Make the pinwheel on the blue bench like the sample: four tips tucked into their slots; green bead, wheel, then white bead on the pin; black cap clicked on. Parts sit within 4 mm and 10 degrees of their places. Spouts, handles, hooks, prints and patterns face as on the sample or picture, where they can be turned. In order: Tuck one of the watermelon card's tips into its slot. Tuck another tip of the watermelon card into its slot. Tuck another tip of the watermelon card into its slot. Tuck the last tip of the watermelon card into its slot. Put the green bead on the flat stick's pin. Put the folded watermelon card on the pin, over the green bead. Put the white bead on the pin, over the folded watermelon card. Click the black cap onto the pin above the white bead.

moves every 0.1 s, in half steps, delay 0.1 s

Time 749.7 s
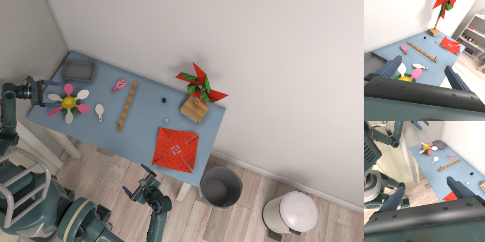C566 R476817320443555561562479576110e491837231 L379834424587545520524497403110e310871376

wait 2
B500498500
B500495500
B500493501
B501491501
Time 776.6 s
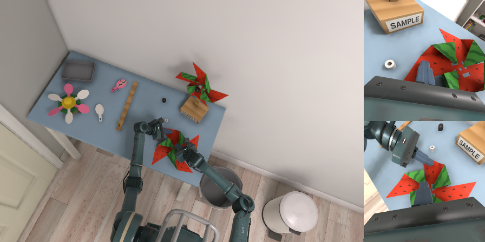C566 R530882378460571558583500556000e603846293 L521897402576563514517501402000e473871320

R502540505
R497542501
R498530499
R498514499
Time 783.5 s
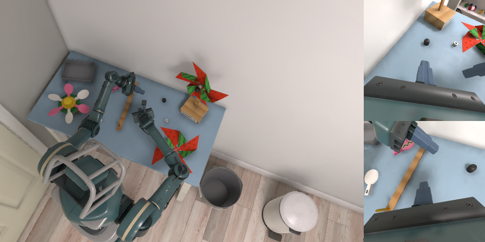C566 R476883431478571567595500531000e527847331 L478883457576564492489500401000e411868395

B502515495
B502512496
B502510496
B501507497
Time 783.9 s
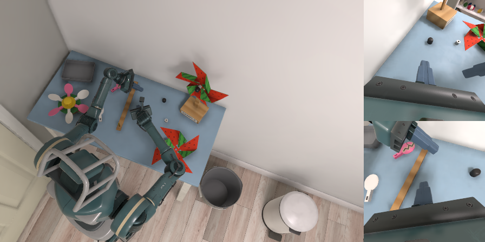C566 R474883435479571567596500529000e523847334 L476883461576564490488500401000e408868400

B500504498
hold
hold
hold
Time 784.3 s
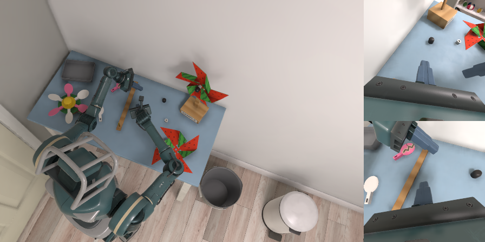C566 R473883436480571567596500529000e521847335 L476883462576564490487500401000e407868401

hold
R524496462500500500511 L456490510504510506536
R549494422 L412482521509520512500
R560494409 L395478526508522513500
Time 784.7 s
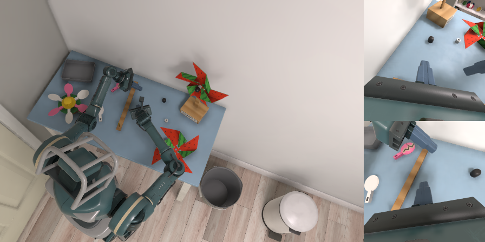C566 R475882433480571567596500529000e524847332 L472882463574566488484501401002e406868403

R558494410 L396484524507524515500
R558496410 L393488525509524516500
R556496410501498498500 L394490523509522516500
R557496408504492495500 L394492523508522513500
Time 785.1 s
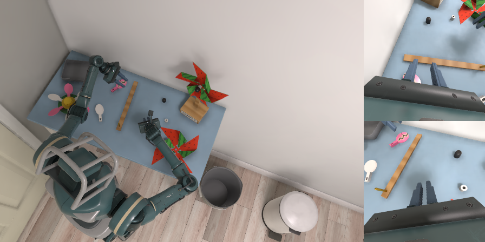C566 R487881413480571568596500529011e539848314 L449878469564574481466505406036e395860411

R557498408506488494500e549480394 L394494523508524513500
R558500410507488492500e542474390 L394496522509524516500
R558500410507486492500e532470386 L393498521509522516500
R556502410507486492500e520470384 L391502518508522513500
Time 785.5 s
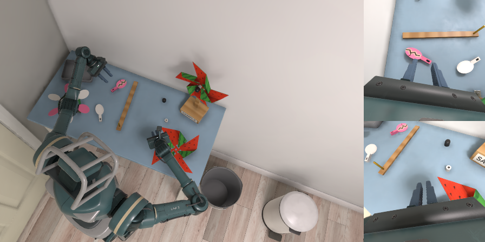C566 R500880392479569569593494535011e550845290 L425877475552582476450506414036e385850416

R555504411507488492500e513462381 L392502516508522513500
R556506410509486493500 L391504514509522516500
R557506412509486493500 L392508512509522516500
R557508412507488492500 L391510508510524514500
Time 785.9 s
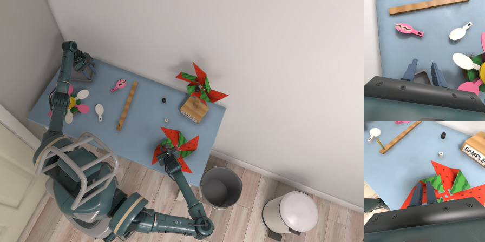C566 R510881374476566571589486543011e552836264 L404877478540588474437506423036e376840419

R555514411507488492500 L391514501510524514500
R551518416507486492500 L398518489509522516500
R551518423507486492500 L406522479508520513500
R539518440506490494500 L430522477507516511500
